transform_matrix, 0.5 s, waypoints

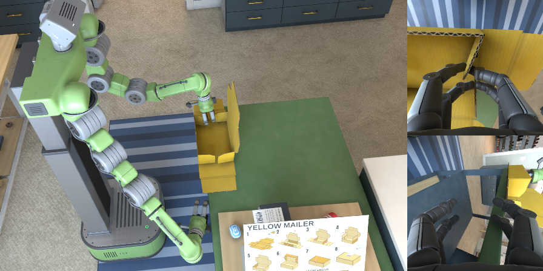R 460 -325 747, 22 90 -38, 9 37 93, 65, tips 18 -41 147, 18 40 147, -18 40 146, -18 -41 147. L 539 112 841, 13 0 -99, -1 100 0, 0, tips 16 -9 139, 18 -22 144, -18 -6 139, -18 7 139. Base. Camera 472 -1213 2350, 1 63 -78, 100 -8 -5
right matrix: -0.971 0.087 0.221 0.460 0.237 0.368 0.899 -0.325 -0.003 0.926 -0.378 0.747; gripper: 0.065; thumb: 0.018 -0.041 0.147; index: 0.018 0.040 0.147; middle: -0.018 0.040 0.146; ring: -0.018 -0.041 0.147
left matrix: -0.991 -0.008 0.131 0.539 -0.008 1.000 -0.001 0.112 -0.130 -0.002 -0.991 0.841; gripper: 0.000; thumb: 0.016 -0.009 0.139; index: 0.018 -0.022 0.144; middle: -0.018 -0.006 0.139; ring: -0.018 0.007 0.139
base: 0.000 0.000 0.000

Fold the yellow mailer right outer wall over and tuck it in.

right matrix: -0.972 0.089 0.219 0.462 0.237 0.368 0.899 -0.325 0.000 0.925 -0.379 0.745; index: 0.018 0.041 0.147
left matrix: -0.992 -0.010 0.123 0.539 -0.010 1.000 0.000 0.113 -0.123 -0.001 -0.992 0.834; thumb: 0.018 -0.026 0.125; index: 0.018 0.002 0.135; middle: -0.018 0.007 0.133; ring: -0.018 -0.006 0.133
